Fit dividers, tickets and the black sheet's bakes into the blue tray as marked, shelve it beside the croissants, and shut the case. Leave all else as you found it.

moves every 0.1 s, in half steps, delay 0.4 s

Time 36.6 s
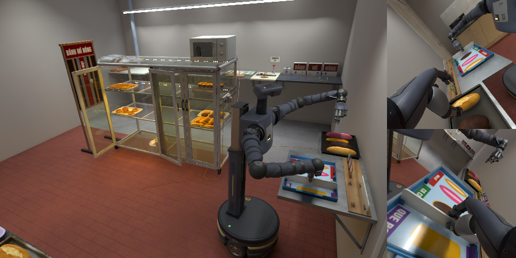C525 R661725537507599509546489588000t515540625i524554625m506555625r490543556l478542551e572680503 L754681652489597477543526586067t515495624i524412626m506412625r490460566l479461560e714670723

hold
hold
hold
Rt501508498i499496499m500496499
Rt499500500i500499500m500499500
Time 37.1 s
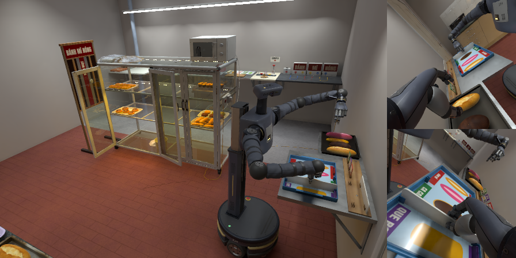C525 R662728537506599509546489588000t515540624i524554625m506555625r490543556l478542551e572681503 L754681652489597477543526586067t515495624i524412626m506412625r490460566l479461560e714670723

Rt500498500i500502500m500502500
Rt500498500i500503500m500503500
Rt500497500i500504500m500504500
Rt500492500i500508500m500508500r500499502l500499501
Rt500490500i500509500m500509500r500496504l500500503
Rr500499505l501498504
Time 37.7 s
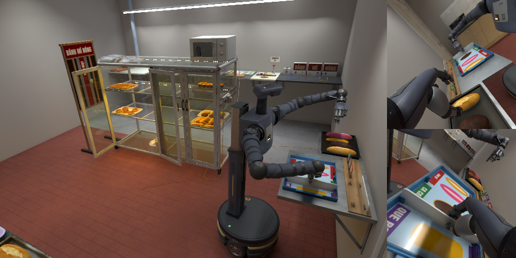C525 R662728537506599509546489588003t515538625i524556625m506556626r490543556l478542551e572681503 L754681652489597477543526586067t515495624i524412626m506412625r490460566l479461560e714670723

Rr500499503l501498506
Rr500501505
Rl500499504
hold
R500490500r500500502
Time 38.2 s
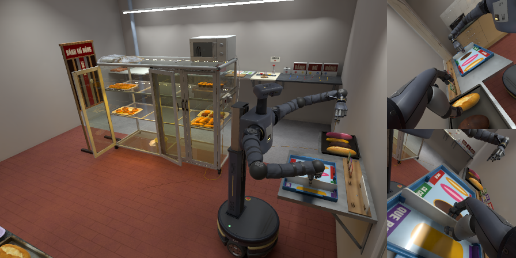C525 R662728537506599509546489588023t515528625i524566625m507566626r490541560l478540554e572681503 L754681652489597477543526586067t515495624i524412626m506412625r490460566l479461560e714670723

R500470500
R507448496
R522430489r500499501
R535438484500508500500
R541464481502520498500
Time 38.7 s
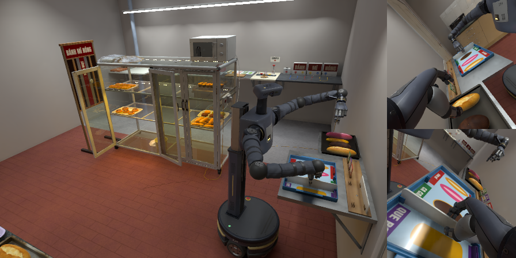C525 R662726537506599509546489588024t515528625i524566625m507566626r490541565l478539559e572681503 L754681652489597477543526586067t515495624i524412626m506412625r490460566l479461560e714670723

R541488481502530498500
R541498481501536496500e502492500
R541500481501538496500e502490500
R543502480501538496500
R545504480501536496500
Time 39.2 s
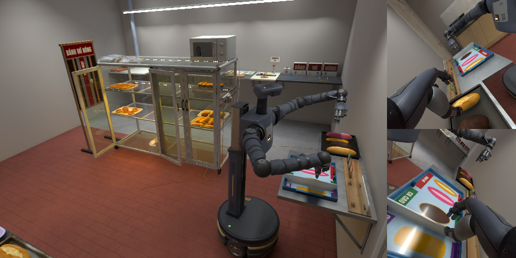C525 R670713533508599509555488583024t515527625i524566625m507567626r490540566l478539559e577677503 L754682652489597477543526586067t515495624i524412626m506412625r490460566l479461560e714670723

R547504480501536496500
R547502480501538496500
R545502480501538496500
R545504480501536496500
R547504480501536496500
